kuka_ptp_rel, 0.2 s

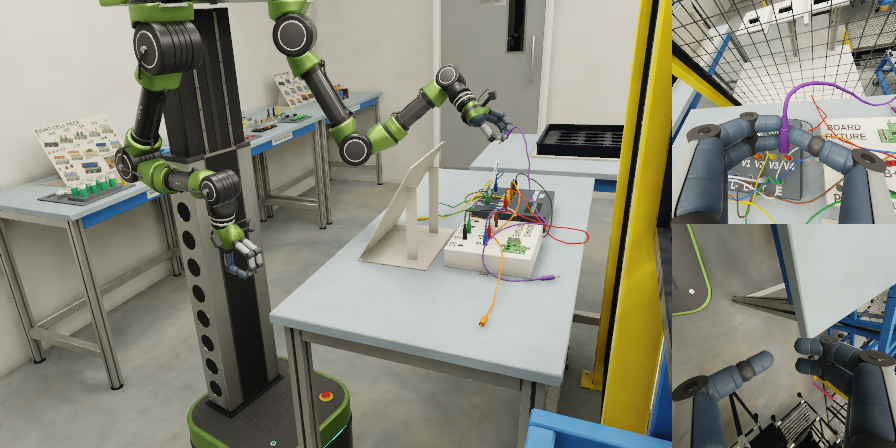R joints 1 -43 135 0 -99 -1, 258 -218 917, 55 0 -84, 84 1 55, 20, tips 0 -19 129, 12 18 130, -12 18 131. L joints 33 19 110 40 -96 59, 633 483 1153, 72 36 -60, 20 -93 -31, 5, tips 0 12 129, 12 -10 130, -12 -11 131. Torso joints 724. Base. Camera 1191 -999 1505, -59 72 -36, 79 61 -7

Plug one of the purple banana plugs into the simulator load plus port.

R: PTP_REL {A1 0.89, A2 0.20, A3 -0.17, A4 0.00, A5 -0.09, A6 -0.89}
R: GRIP(20.4)
L: PTP_REL {A1 -0.34, A2 0.00, A3 0.08, A4 -0.29, A5 0.06, A6 0.19}
L: GRIP(0.0)
SET_base({forward -11.1, left 26.7, turn_left 2.67})
